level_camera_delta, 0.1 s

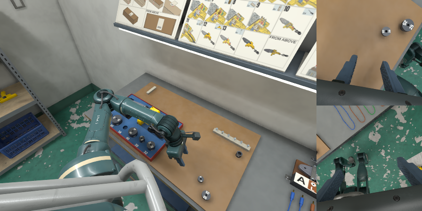R 319 402 -114, 0 100 0, 46 0 -89, 110. L 85 655 332, 32 94 -12, -35 0 -94, 49. Base. Camera 1561, -3 71 71, 100 4 0

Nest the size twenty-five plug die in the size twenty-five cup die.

R500500500500500500500 L531501456500500500500 B500500500
